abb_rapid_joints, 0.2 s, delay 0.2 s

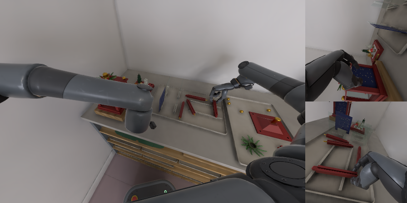R joints 42 84 -49 66 132 -76 -59, 517 -504 30, -23 16 -96, 68 73 -4, 5, tips 17 30 123, 25 60 125, 6 44 73, -13 40 65. L joints 99 45 -85 127 -148 102 -114, 497 32 163, 56 50 -66, -82 45 -35, 17, tips 17 -23 124, 25 -69 125, 6 -44 75, -13 -40 67. Torso joints 541. Base. Camera 129 -15 516, 68 -13 -72, -18 -98 0
T_ROB_R: MoveAbsJ [42.2,84.4,-49.4,66.0,132.1,-75.7,-58.6], vmax, fine, tool0;
T_ROB_R: g_MoveTo 5.2;
T_ROB_R: Set_thumb [16.6,30.3,123.1];
T_ROB_R: Set_index [24.7,60.0,124.8];
T_ROB_R: Set_middle [5.6,44.0,73.1];
T_ROB_R: Set_ring [-13.1,40.1,65.4];
T_ROB_L: MoveAbsJ [99.1,45.5,-85.1,127.4,-148.2,101.6,-114.2], vmax, fine, tool0;
T_ROB_L: g_MoveTo 16.7;
T_ROB_L: Set_thumb [17.0,-23.1,123.8];
T_ROB_L: Set_index [25.5,-68.7,124.7];
T_ROB_L: Set_middle [5.6,-43.8,75.2];
T_ROB_L: Set_ring [-13.1,-40.4,66.8];
Set_torso [540.5];
Set_base [0.0,0.0,0.0];

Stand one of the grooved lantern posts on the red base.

T_ROB_R: MoveAbsJ [44.9,90.6,-51.0,71.8,135.4,-76.4,-55.6], vmax, fine, tool0;
T_ROB_R: g_MoveTo 3.5;
T_ROB_R: Set_thumb [16.9,31.8,122.6];
T_ROB_R: Set_index [24.7,59.5,124.2];
T_ROB_R: Set_middle [5.6,44.0,73.0];
T_ROB_R: Set_ring [-13.1,40.0,65.7];
T_ROB_L: g_MoveTo 16.6;
T_ROB_L: Set_thumb [17.1,-23.1,123.0];
T_ROB_L: Set_index [25.3,-68.9,124.7];
T_ROB_L: Set_middle [5.6,-43.8,75.3];
T_ROB_L: Set_ring [-13.2,-39.7,66.4];
